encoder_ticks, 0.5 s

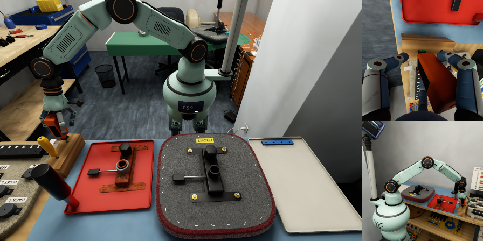R joints 64 49 75 26 44 -56, 338 -572 151, 30 -8 -95, 86 -40 31, 71, tips 0 -42 146, 38 20 147, -39 24 147. Torso joints 312. Base. Camera 866 -80 679, -73 2 -68, 2 100 1
2775,2607,2904,2345,2551,1405,71,0,-42,146,38,20,147,-39,24,147,312,0,0,2048

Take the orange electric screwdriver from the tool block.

2770,2625,2859,2328,2593,1331,70,0,-42,146,38,20,147,-38,22,146,312,0,0,2048
